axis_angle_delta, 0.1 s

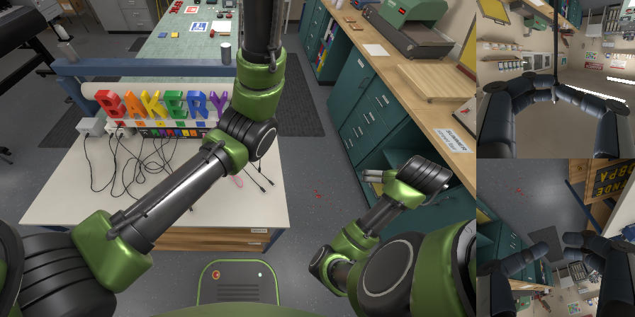R 423 -487 162, 49 12 -86, 11 98 19, 18, tips 0 -18 130, 12 17 130, -12 17 130. L 598 -80 771, 84 -52 -18, 53 85 2, 2, tips 0 9 125, 12 -10 130, -12 -10 131. Base. Head 0 55. Camera 106 -3 747, 57 0 -82, 0 -100 0

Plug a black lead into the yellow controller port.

right position: 0.0 0.0 0.0; rotation: -1.00 -0.01 -0.08 0.1; gripper: 1.8; thumb: 0.0 0.0 0.0; index: 0.0 0.1 0.0; middle: 0.0 0.1 0.0
left position: -1.4 3.8 0.3; rotation: 0.16 -0.99 0.00 3.5; gripper: 0.0; thumb: 0.0 -1.6 -1.1; index: 0.0 1.5 -1.0; middle: 0.0 1.8 -1.1
base: 0.0 0.0 0.0
